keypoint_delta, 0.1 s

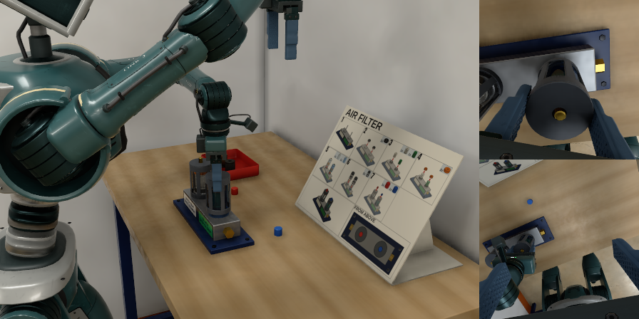R 79 197 1114, 0 100 0, 22 0 -98, 110. L -60 533 1241, 0 100 0, 4 0 -100, 59. Base. Camera 674, -1 36 93, 100 1 0

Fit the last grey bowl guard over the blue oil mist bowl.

R500500500 L500509500500500510501500490 B500500500
